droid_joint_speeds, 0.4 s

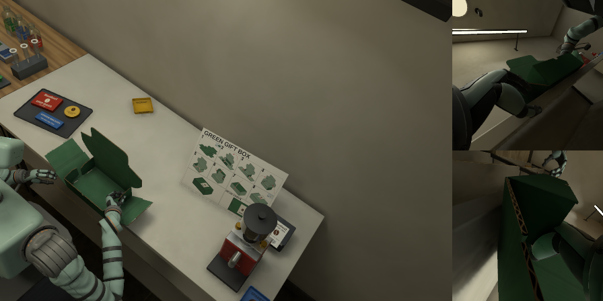R joints 6 38 -31 129 31 -42 -49, 422 -115 915, 90 0 -43, 0 100 0, 0, tips 12 35 104, 17 44 104, 4 44 106. L joints -23 17 1 104 151 -70 -94, 305 191 857, 59 -70 -40, -26 31 -92, 35, tips 13 -15 105, 18 -63 105, 3 -63 105. Torso joints 280. Base. Camera -137 -732 2316, 59 24 -77, 57 -80 19

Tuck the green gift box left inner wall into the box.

[0.00, 0.00, 0.00, 0.00, 0.00, 0.00, 0.00, 1.00, 0.000, 0.000, 0.000, 0.000, 0.000, 0.000, 0.000, 0.000, 0.000, 0.14, 0.24, -0.11, 0.28, -0.35, 0.35, 0.35, 0.56, 0.000, 0.000, 0.000, 0.000, 0.000, 0.000, 0.000, 0.000, 0.000, 0.000, 0.000, 0.000, 0.000]
